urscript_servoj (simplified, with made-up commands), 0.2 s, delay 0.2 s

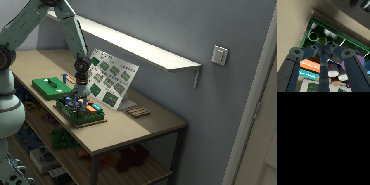R joints 30 24 129 13 21 -130, 311 -189 77, 1 1 -100, 4 100 1, 4, tips 0 -11 147, 6 5 146, -8 5 146. Torso joints 286. Base. Camera -406 -1406 779, 63 68 -38, 77 -63 14
servoj([0.5300, 0.4157, 2.2447, 0.2226, 0.3746, -2.2659])
rq_move(249)
set_thumb([0.000, -0.011, 0.147])
set_index([0.006, 0.005, 0.146])
set_middle([-0.008, 0.005, 0.146])
set_torso([0.286])
set_base([0.000, 0.000, 0.0000])

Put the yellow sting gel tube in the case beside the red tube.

rq_move(204)
set_thumb([0.000, -0.024, 0.146])
set_index([0.020, 0.012, 0.146])
set_middle([-0.021, 0.012, 0.146])
